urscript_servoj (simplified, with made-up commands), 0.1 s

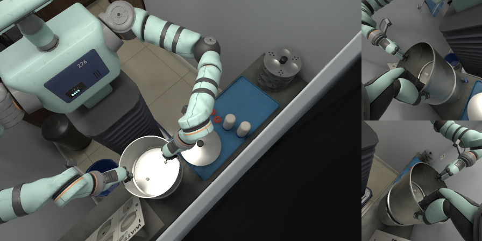R joints 103 69 -99 120 114 -47 6, 403 -119 318, 3 -13 -99, 30 95 -12, 0, tips 14 35 104, 20 46 105, 4 46 105. L joints 72 43 -53 90 131 -96 -20, 461 67 318, 9 9 -99, 28 95 11, 0, tips 13 -33 104, 18 -44 106, 4 -46 105. Torso joints 372. Base. Camera 611 15 989, -31 20 -93, 68 73 -7
right: servoj([1.7928, 1.2021, -1.7268, 2.0997, 1.9971, -0.8167, 0.0960])
right: rq_move(255)
right: set_thumb([0.014, 0.035, 0.104])
right: set_index([0.020, 0.046, 0.105])
right: set_middle([0.004, 0.046, 0.105])
left: servoj([1.2638, 0.7513, -0.9260, 1.5759, 2.2826, -1.6737, -0.3507])
left: rq_move(255)
left: set_thumb([0.013, -0.033, 0.104])
left: set_index([0.018, -0.044, 0.106])
left: set_middle([0.004, -0.046, 0.105])
set_torso([0.372])
set_base([0.000, 0.000, 0.0000])

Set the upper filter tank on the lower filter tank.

right: servoj([1.7937, 1.2023, -1.7269, 2.0995, 1.9991, -0.8190, 0.0954])
right: set_thumb([0.015, 0.050, 0.098])
right: set_index([0.017, 0.033, 0.100])
right: set_middle([0.004, 0.041, 0.102])
left: servoj([1.2649, 0.7534, -0.9256, 1.5776, 2.2834, -1.6755, -0.3502])
left: set_thumb([0.016, -0.051, 0.096])
left: set_index([0.016, -0.025, 0.097])
left: set_middle([0.004, -0.042, 0.103])
set_base([0.000, 0.000, 0.0001])
